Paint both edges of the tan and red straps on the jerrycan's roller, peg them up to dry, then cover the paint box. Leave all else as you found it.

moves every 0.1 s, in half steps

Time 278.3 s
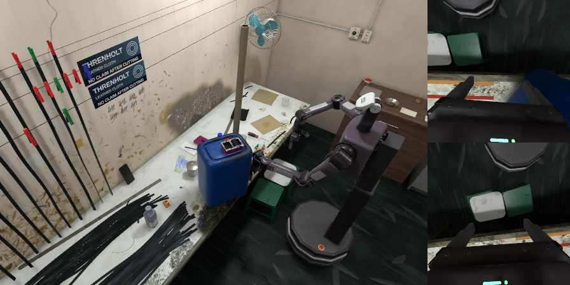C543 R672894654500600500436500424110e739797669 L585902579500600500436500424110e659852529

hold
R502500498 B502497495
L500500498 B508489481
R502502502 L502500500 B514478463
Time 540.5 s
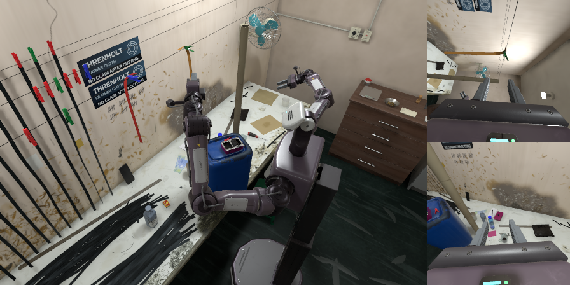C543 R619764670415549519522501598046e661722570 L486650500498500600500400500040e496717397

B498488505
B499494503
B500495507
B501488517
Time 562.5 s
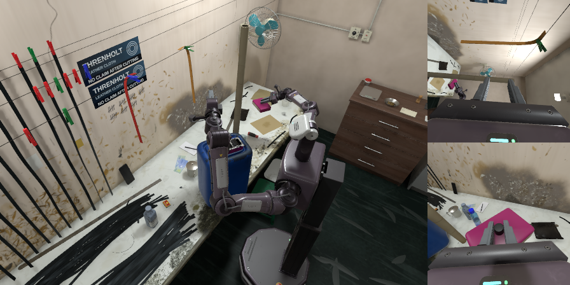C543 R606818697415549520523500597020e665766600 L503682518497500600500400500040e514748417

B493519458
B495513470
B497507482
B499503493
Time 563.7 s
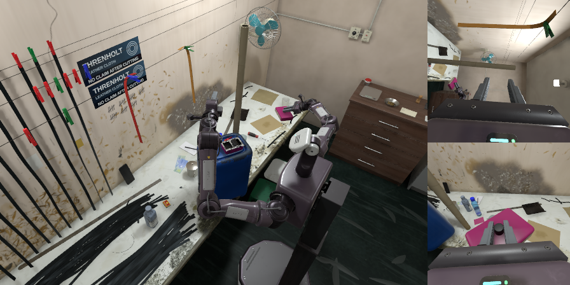C543 R643818669421549536541500591020e682766562 L508682514516500599500400500040e499749411

B485553466
B483557464
B482560462
B482563460
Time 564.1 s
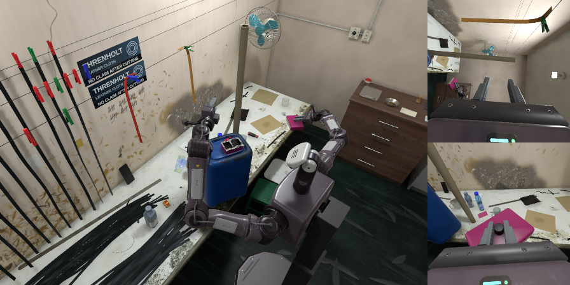C543 R658818640425549544551500586020e685766530 L507682501527500596500400500040e486749400

B482565458
B481567457
B480568457
B480568457
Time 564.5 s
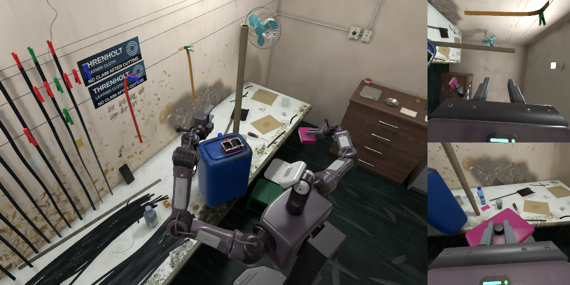C543 R672818604432549554562500579020e684766491 L503682487540500592500400500040e470749389

B481566458
B482565458
B482563460
B483560462
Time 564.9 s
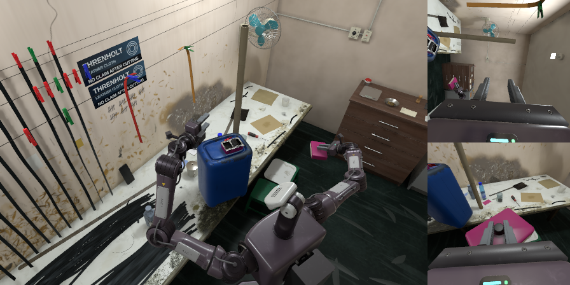C543 R681818568439549562572500570020e678766454 L498682473551500586500400500040e453748381

B484556464
B485552466
B486547470
B487542473
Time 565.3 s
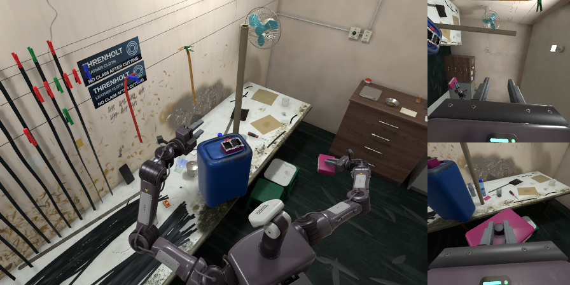C543 R684818538446549568578500562020e670766425 L493682462560500580500400500040e438748376

B489536477
B490530481
B492524485
B495517489
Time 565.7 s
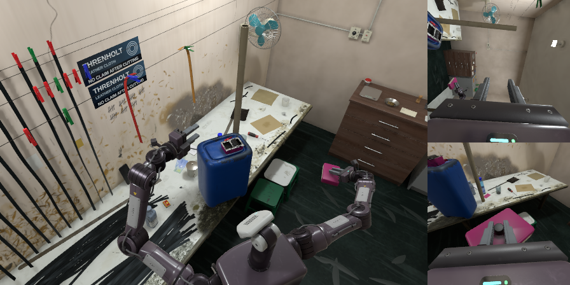C543 R685818520450549572582500557020e664766408 L489682456565500576500400500040e430748373

B497510493
hold
hold
hold
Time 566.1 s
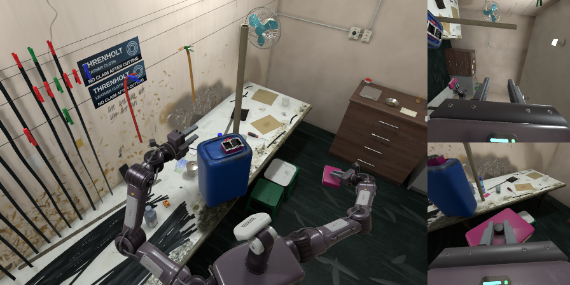C543 R685818517451549572583500556020e663766405 L489682456566500575500400500040e428748373

hold
hold
hold
hold
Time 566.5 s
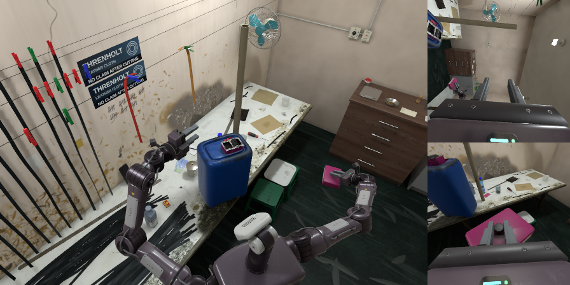C543 R685818517451549572583500556020e663766405 L489682456566500576500400500040e428748373

hold
hold
hold
hold
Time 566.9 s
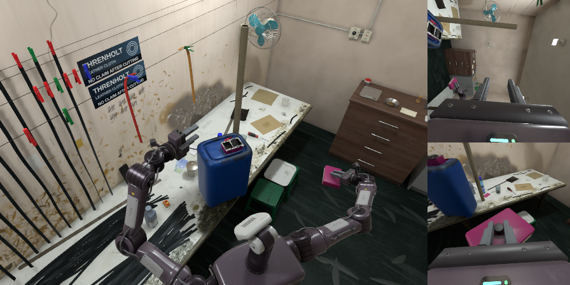C543 R685818517451549572583500556020e663766405 L489682456566500575500400500040e428748373

hold
hold
R478488501500504500500
R454474507500508500500
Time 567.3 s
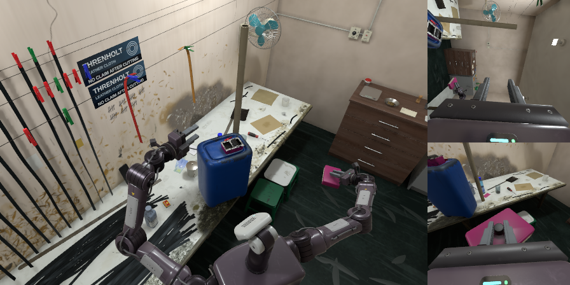C543 R684817517452549573583500555020e663764404 L489682456566500575500400500040e428748373

R434460510500510500500
R419452514500512500500
R414452517500514500500
R414454517500514500500
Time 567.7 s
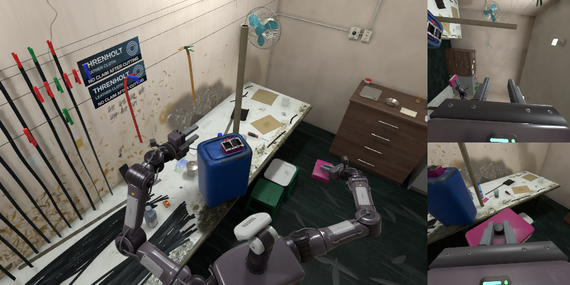C543 R667808521459549577588500547020e665756396 L489682455566500575500400500040e428748373

R412454517502514500500
R412454517502514500500
R412458517500514500500
R412460517500514500500
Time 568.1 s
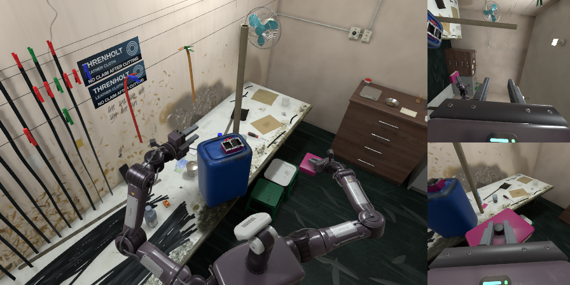C543 R648798526468549581593500537020e665752393 L489682456566500576500400500040e428748373

R414462517500514500500e500520516
R414462517500514500500
R412462517502514500500
R414466517502514500500
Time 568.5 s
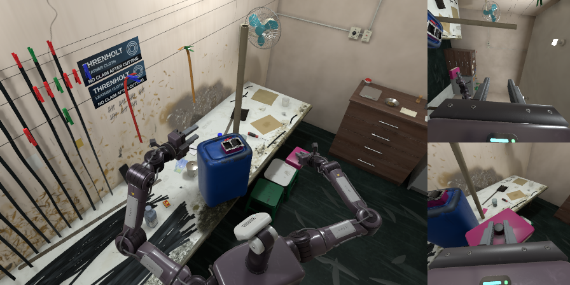C543 R629790530477549584597500526020e665757399 L489682456566500576500400500040e428748373

R414468517500514500500
R414470517500516500500
R414472517500516500500
R415472515500514500500
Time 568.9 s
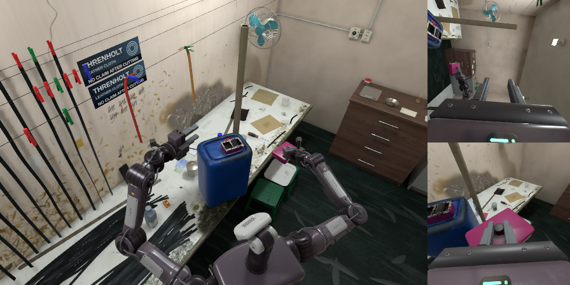C543 R610783535487549586599500515020e658770415 L489682456566500576500400500040e428748373

R415474515500514500500
R414476517502516500500
R421478516502514500500
R429482512500512500500
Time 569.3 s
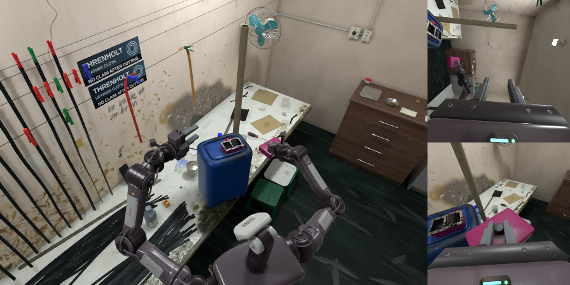C543 R591778540497549587600500504020e643778432 L489682456566500576500400500040e428748373

R446486508500510500500
R463490504
R482496501500502500500
R496498497
